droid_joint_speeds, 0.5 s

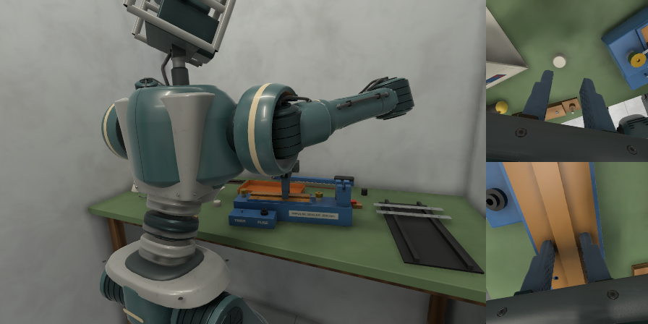R joints 102 39 -111 126 -90 74 -19, 341 -123 87, 0 -1 -100, 97 26 0, 31. L joints 121 40 -111 124 -71 77 -136, 348 130 185, 0 0 -100, -56 -83 0, 33. Torso joints 359. Base. Camera -404 -421 391, 83 51 -23, 51 -86 -6

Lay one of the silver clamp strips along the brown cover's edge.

[0.06, 0.06, 0.05, 0.00, 0.09, 0.06, 0.04, 0.72, 0.00, 0.00, 0.00, 0.00, 0.00, 0.00, 0.00, 0.70, 0.000, 0.000, 0.000, 0.000]
